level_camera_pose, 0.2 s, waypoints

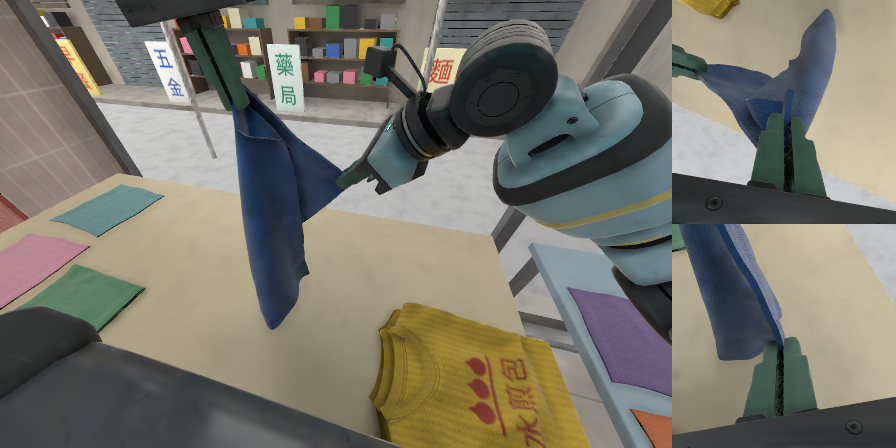R 16 184 311, -59 70 41, 41 -17 89, 3. L -120 68 299, 15 98 9, -99 14 8, 3. Base. Head 15 42. Camera 1401, 0 67 74, 100 0 0
R504546328441570541541483589003 L470517325515598509401514508003 B500500500 E500500

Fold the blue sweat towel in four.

R505545327443571541542481589000 L469517325516597518402513516005
